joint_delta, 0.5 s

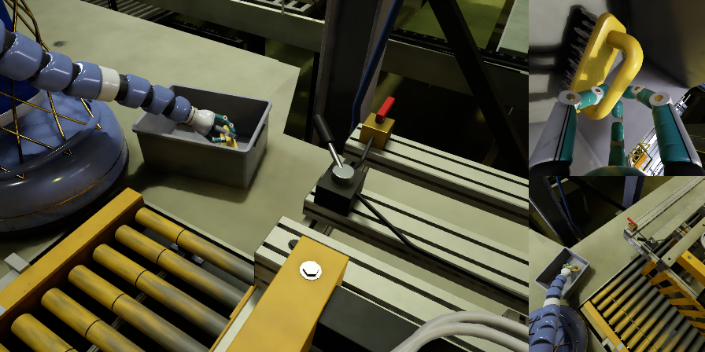R joints -69 8 1 9 -63 -7 79, 494 426 99, 59 54 -61, 45 41 79, 19, tips 0 -21 147, 13 8 145, -14 9 145. Torso joints 168. Camera 1136 -443 935, -36 63 -69, 86 52 2

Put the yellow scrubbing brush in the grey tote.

R463511517478418507628485t500508497i500495499m500495499
